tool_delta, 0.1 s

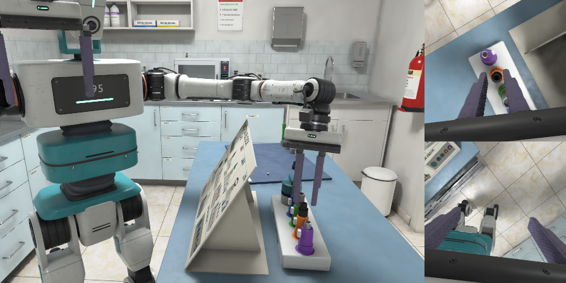R -310 90 593, 0 100 0, -79 0 -62, 128. L 227 349 660, -10 96 -27, -91 1 40, 30. Base. Camera 495, 0 30 95, 100 -1 0

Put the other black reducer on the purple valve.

R500500500 L491504462499498500500 B500500500
